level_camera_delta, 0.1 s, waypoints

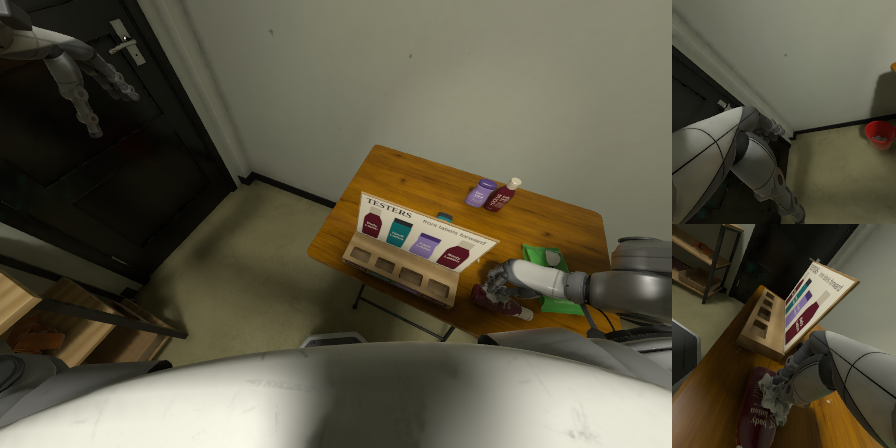R 418 587 181, -8 99 9, -76 -12 64, 0, tips 17 41 135, 25 54 136, 6 52 136, -11 51 132. L -421 237 413, 0 100 0, 7 0 -100, 104, tips 9 10 133, 25 -112 135, 6 -113 135, -11 -113 131. Base. Camera 637, 0 84 55, 100 0 0

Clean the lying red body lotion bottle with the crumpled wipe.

R487502508500500500500t502521492i497488495m500494497 L500500500500500500500 B500500501
